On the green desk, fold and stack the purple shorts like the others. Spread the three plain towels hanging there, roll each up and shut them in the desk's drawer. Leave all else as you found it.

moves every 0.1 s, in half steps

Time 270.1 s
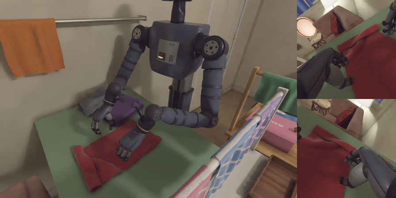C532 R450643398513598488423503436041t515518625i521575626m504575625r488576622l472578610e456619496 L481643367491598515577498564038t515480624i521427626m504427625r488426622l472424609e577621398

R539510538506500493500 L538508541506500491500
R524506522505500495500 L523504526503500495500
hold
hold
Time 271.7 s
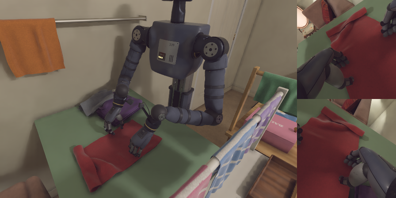C532 R461654409522597496424514437040t515519625i521574626m504574625r488575622l472577610e461621506 L492654381500597522576486563039t515480624i521426626m504426625r488426622l472424609e586623405

R506526510 L506526510
R505516507 L505516505
hold
R500502500 L500502500
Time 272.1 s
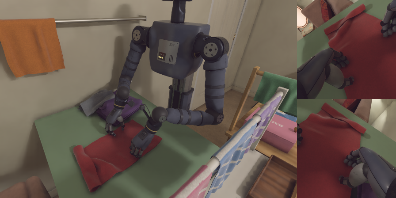C532 R462657410522597496424514437040t515519625i521574626m504574625r488575622l472577610e462622508 L493657381500598522576486563039t515480624i521426626m504426625r488426622l472424609e588623407

hold
hold
R507500504 L506500501
R516500504 L510500500
R522502501 L515500497
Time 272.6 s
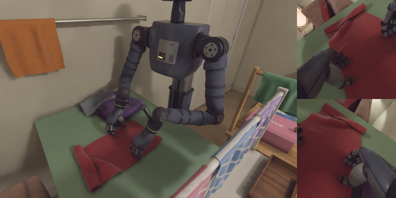C532 R463657411522598496424514436040t515519625i521574626m504574625r488575622l472577610e463622508 L494657382500598522576486563039t515480624i521426626m504426625r488426621l472424609e589623407

R527500500 L518500492
R530500496r499500500 L521500488
R532500493 L524500485
R537500490 L524500483
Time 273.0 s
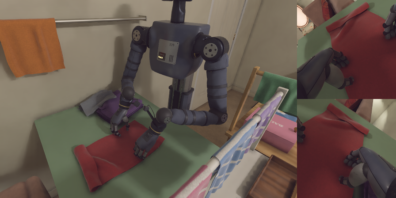C532 R470657410522598496424514437040t515519625i521574626m504574625r487575622l472577610e466623507 L498656379500598522576486563039t515480624i521426626m504426625r488426621l472424609e593622406

R537500490 L525500481
R522502495m499500501 L515500487
Rr500500499 L505500495
R500500500r501500499
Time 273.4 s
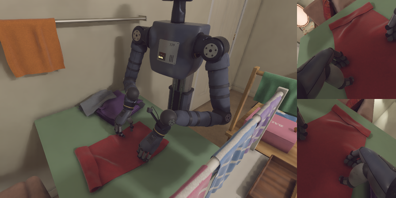C532 R475657409522598496424514437040t515519625i521574626m503574626r487575621l472577610e469624505 L502656376499598522576486563039t515480624i521426626m504426625r488426621l472424609e596621405

Rm500501500
Rr500500501
B499500500
B490500500
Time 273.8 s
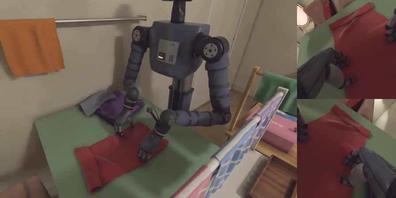C532 R475657409522598496424514436040t515519625i521574626m503575625r487575622l472577610e469624505 L502657377500598522576486563039t515480624i521426626m504426625r488426621l472424609e596621405

Rm501500500 B475500500
B462500499
B456500498
B459500498
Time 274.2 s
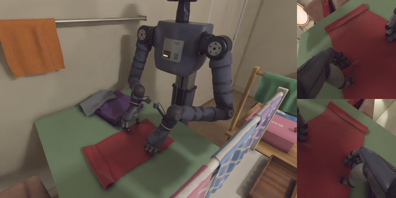C532 R485656420522598496424514436040t515519625i521574626m504575625r487575622l472577610e479624516 L512656388499598522576486564039t515480624i521426626m504425625r488425621l472424609e606621417

B471500498
B487500499
hold
hold
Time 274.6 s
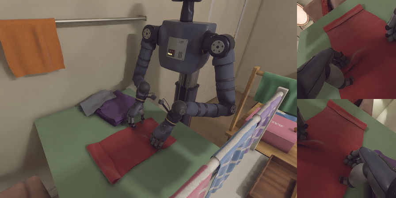C532 R489657426522598496424514437040t515519625i521574626m504574625r487574622l472577610e484624522 L516656394500598522576486563039t515480624i521426626m504426625r488425621l472424609e611621422

hold
hold
Rm499501500r501501500
hold
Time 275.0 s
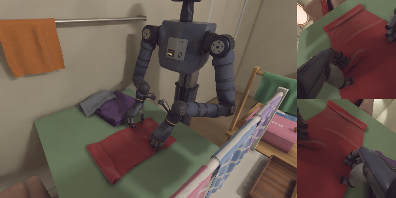C532 R490656426522598496424514436040t515519625i521574626m504574625r487574622l472577610e484624522 L517656394499598522576486563039t515480624i521426626m504426625r488426621l472424609e611621422

hold
hold
Rr499500500
R500496500m501500501 L500496500
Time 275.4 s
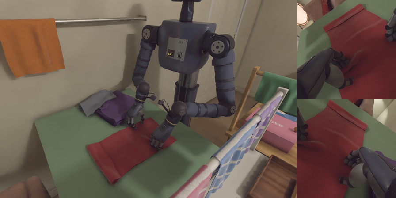C532 R490657426522598496424514436040t515519625i521574626m503574625r488575622l472577610e484624522 L517656394499598522576486563039t515480624i521426626m504426625r488426621l472424609e611621422

R497484497498500502500 L497484497500500502500
R494470492497500503500 L494470492497500503500
R490468490497500503500 L490468490497500503500
R487472487497500503500 L485474486497500503500
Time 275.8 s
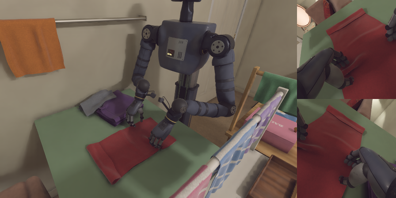C532 R488651424520598494424512436040t515519625i521574626m504574626r487575622l472577610e483624520 L515651392498598521576488564039t515480624i521426626m504426625r488426621l472424609e610621421

R478480481497500503500 L478480481497500503500
R469488472497500503500 L469486472497500503500
R457490462497500503500 L459490462497500503500
R447490453497500503500t500501500i500499500r500499500l500499500 L449492453497500503500i500501500m500501500r500501500
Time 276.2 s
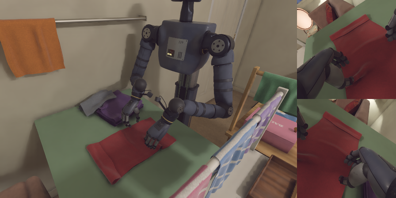C532 R481648418517598492424508436040t515519625i521574626m504574626r487575622l472577610e480623515 L508648386495598519577492564039t515480624i521426626m504426625r488426621l472424609e603621417

R437490445497500503500 L438492447497500503500
R430492439497500503500e466480453 L431492441497500503500
R426494436495500503500m500499499e466476451 L428492438497500503500
R424494437495500503500t500501500l501499500e470476450 L428494436495500505500t500499500i500501500l500501500
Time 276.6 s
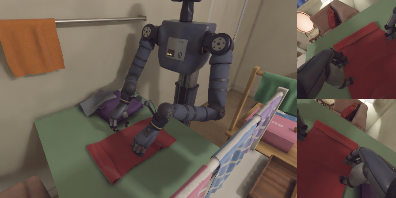C532 R466646405515598490424505436038t515520625i521573626m504574626r487574622l472576610e473619504 L493646373493598517577494564038t515480624i521427626m504427625r488426621l472424609e588618409

R428494438497500505500e462466452 L430494437495498505500
R432494439497500505500i500499500r500499500e455460453 L433494442495498505500r500501500
R437496445495502503500t500501500m500499500e467466457 L438496447t500499500m500501500e449462462
R443500452495502503500 L446500451497500503500e456460461
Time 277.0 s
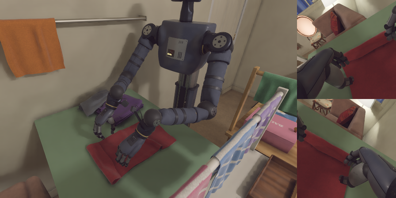C532 R450645391512598488423502436037t515521625i521572625m504573625r487573622l473575610e465611494 L478645360490598515577498564037t515479624i521428626m504427625r488427621l472425609e574611402

R449504455 L451504452497500503500e452464475
R453510456t500499500i500501500m500501500r500501500 L452510458
R454518459 L456518461
R457524464 L459524464i500501500l500501500
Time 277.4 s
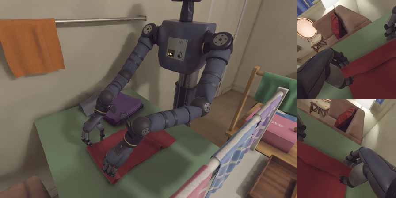C532 R439647381512598487423500436037t515521625i521573626m504573625r487574622l473575610e463605484 L467647350489598514577499564036t515479624i521428626m504428625r488427621l472425609e562602397

R469526472 L467526472
R479524483t500501500i500499500m500499500r500499500 L480524481r500501500l500502500
R492520492500500500500 L492522490500498500500t500495499i500503499m500502499
R498518498502500498500m500501500l500499500 L498518498500498498500t500498500i500501500m500502500r500502500
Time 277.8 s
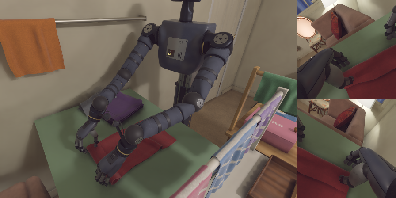C532 R434653377512598487423501436037t515521625i521572625m504573625r487573622l473575610e464602478 L462653346489598514577499564034t515478624i521429625m504428625r488428621l472426609e553596397

R500518500t500501500i500499500m500499500r500499500 L500516500500500498500t500496500i500503500m500501500r500501500
R500516500500500498500m500501500r500499500l500498500 L500518500502500498500t500500501i500501500m500501500r500501500l500502500
R502516500502500498500t500505499i500497499m500499500 L500518500503500497500t500497500i500502500r500506500l500506500
R500514500502500498500t500501500i500499500m500498500r500499500 L500514500t500501500i500499500m500501500r500501500l501501500
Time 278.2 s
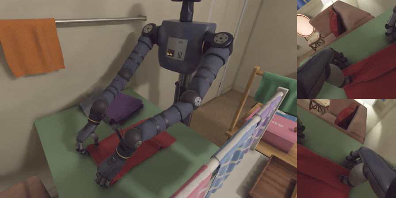C532 R434657377513598489423503436034t515522624i521571625m504573625r487572622l473574610e465601477 L462657346491598516577496564029t515475624i521432625m504430625r488431621l472429609e550594397

R500508500t500505499i500498500m500499500r500495500l500495500 Li500499500
Rt500499500i500501500m500499500r500499500l500500499
Rr500501500l500501500 Ll500499500
L500504500
